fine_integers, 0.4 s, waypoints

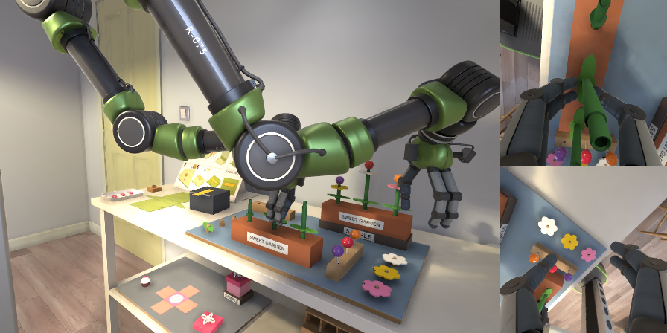R 545 -489 946, 0 0 -100, -62 -78 0, 79, tips 0 -49 146, 12 47 147, -12 47 147. L 476 -184 866, -2 18 -98, 97 23 2, 17, tips 0 17 145, 12 -17 146, -12 -17 147. Camera -75 -640 1114, 68 71 -16, 72 -69 3
54462,-48909,94627,29620,-10341,-2,7925,0,-4899,14562,1151,4735,14694,-1152,4735,14694,47580,-18361,86556,-18643,-23551,-1980,1718,0,1729,14498,1151,-1748,14609,-1152,-1651,14673

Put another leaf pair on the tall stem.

54438,-48860,94656,29620,-10338,-7,7964,0,-4870,14558,1151,4769,14693,-1151,4769,14693,47577,-18286,86025,-18633,-23533,-1950,239,0,1533,14435,1152,-1471,14523,-1152,-1420,14566
